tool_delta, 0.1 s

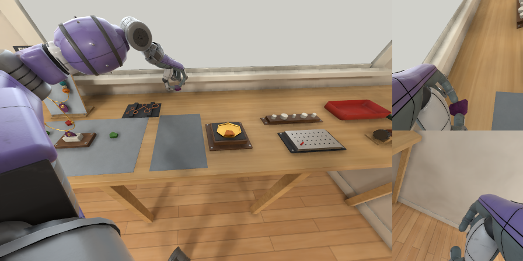R 649 225 -94, 0 100 0, 99 0 -11, 16, tips 17 25 107, 17 69 108, 6 43 74, -10 40 66. L -81 266 505, 0 100 0, -72 0 -70, 11, tips 17 -28 107, 19 -64 108, 6 -45 63, -10 -43 56. Base. Head 40 46. Camera 392, 0 71 70, 100 0 0

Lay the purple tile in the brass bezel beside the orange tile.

R500500500500500500501t500500500i500500500m500500500r500500500 L530493510500500520489t500495498i500508497m500500500r500501501 B500500500
